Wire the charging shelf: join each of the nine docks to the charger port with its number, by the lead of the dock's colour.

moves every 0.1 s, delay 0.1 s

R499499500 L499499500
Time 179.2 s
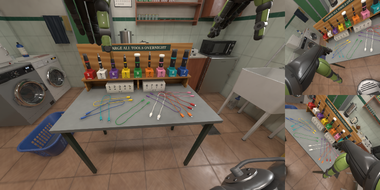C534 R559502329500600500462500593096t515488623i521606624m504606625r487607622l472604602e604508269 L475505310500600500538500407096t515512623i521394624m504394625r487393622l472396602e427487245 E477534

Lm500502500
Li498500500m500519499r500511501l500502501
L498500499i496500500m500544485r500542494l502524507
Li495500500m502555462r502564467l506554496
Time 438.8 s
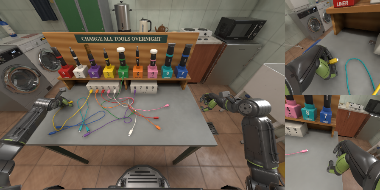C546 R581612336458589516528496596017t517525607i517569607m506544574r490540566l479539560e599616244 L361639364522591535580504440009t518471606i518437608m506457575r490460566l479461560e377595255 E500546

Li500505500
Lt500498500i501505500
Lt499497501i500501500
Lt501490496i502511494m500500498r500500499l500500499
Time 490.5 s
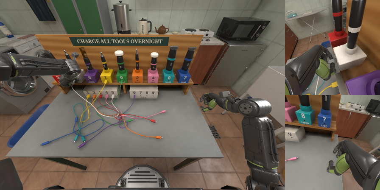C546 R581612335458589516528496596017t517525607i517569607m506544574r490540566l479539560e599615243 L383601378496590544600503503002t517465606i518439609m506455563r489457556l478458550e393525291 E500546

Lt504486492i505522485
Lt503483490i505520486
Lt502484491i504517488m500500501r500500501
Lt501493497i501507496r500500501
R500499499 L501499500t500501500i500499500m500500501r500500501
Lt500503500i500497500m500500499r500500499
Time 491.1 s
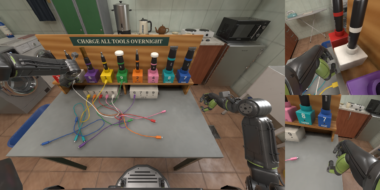C546 R581612335458589516528496596017t517525607i517569607m506544574r490540566l479539560e599615243 L383601378496590544600503503004t518467607i518442609m506454562r490456555l477457549e394525291 E500546

L502498499t500506502i499495500m500500499r500500499
L502494497t500506501i499493499m500501504r500500503l501502503
L502488493t499503499m500501506r500502505
L500488486t499503498i499494499m500502509r500504506l501502507
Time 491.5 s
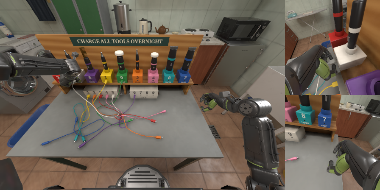C546 R581612335458589516528496596017t517525607i517569607m506544574r490540566l479539560e599615243 L384599377496590544600503504013t518473608i517435608m506455563r490457556l478458551e393523290 E500546

L500490479t499502499m500502508r500501504l501501504
L500492470i500498500m500500506r500500502
L499492462500501499500m500500504r500500502l500500502
L499491458500504499500r500500502
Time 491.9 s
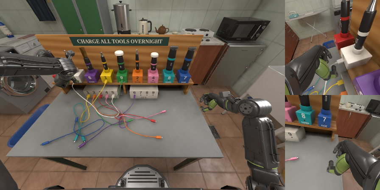C546 R581612335458589516528496596017t517525607i517569607m506544574r490540566l479539560e599615243 L384595367496590544600503503017t517475606i517431608m506457573r490459561l478460556e386519280 E500546

L499490457500507500500r500500502
L499489461500511500500r500500502l500500502
L499489468500516500500r500500502
L499490473501517500500r500500502
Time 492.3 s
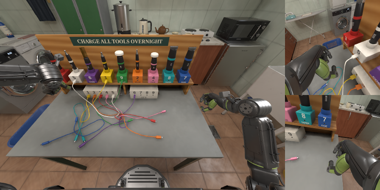C546 R582611335458589516528496596017t517525607i517569607m506544574r490540566l479539560e599615244 L383591349502589545599503490017t517475607i517431608m506457574r490459564l478460558e374520260 E500546

L500492477501515500500
L500493482500512500500r500501501l501501501
L501495488500509500500
L501497494500505500500
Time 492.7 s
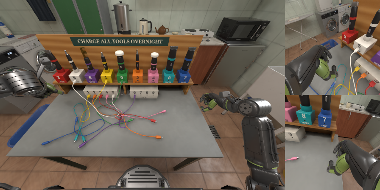C546 R582611336458589516528496596017t517525607i517569607m506544574r490540566l479539560e600615244 L383588341512589544595503469017t517475607i517431608m506457574r490460566l478461559e366532244 E500546

hold
L500499500500500500500
hold
hold
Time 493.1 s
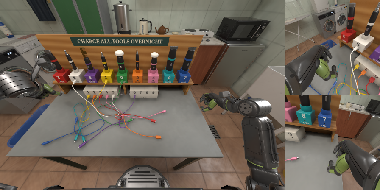C546 R582611336458589516528496596017t517525607i517569607m506544574r490540566l479539560e600615244 L383587340513589544594503466017t517475607i517431608m506457574r490460566l479461560e365533243 E500546

L500500499
L500502497
L499506495499500499500
L500510493499501498500
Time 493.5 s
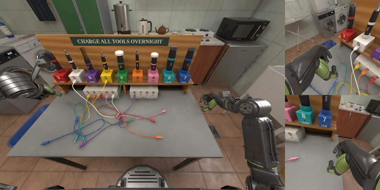C546 R582611336458589516528496596017t517525607i517569607m506544574r490540566l479539560e600615244 L383589339514589544594502466017t517475607i517431608m506457574r490460566l479461560e365535242 E500546

L502514491499502498500
L506518491498504498500e495525492
L513521493498505498500e495533496
L521523496498507497500e496535499
